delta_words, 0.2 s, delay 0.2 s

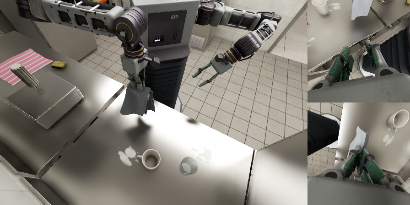R -60 421 384, 0 100 -1, -49 -1 -87, 4. L 239 496 486, -66 74 -14, -55 -36 75, 45. Camera 705, 1 82 57, 100 -2 0

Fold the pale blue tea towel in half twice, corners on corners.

R right 13 up 5 away 12 tipaway 0 close 4 L left 36 down 20 near 35 tipnear 9 cw 16 tipleft 12 close 4
